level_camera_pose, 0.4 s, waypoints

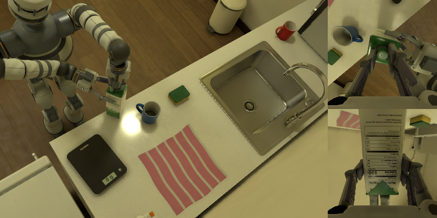R -14 1114 593, 93 17 -31, 32 0 95, 65. L -1 1035 588, 0 100 0, -100 0 6, 25. Camera 1284, 16 89 43, 98 -18 0
R497778398593517469532500595065 L500759397500600500400500506025

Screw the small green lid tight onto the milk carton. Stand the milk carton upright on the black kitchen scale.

R497778398593517469532500595060 L500759397500600500410500544016
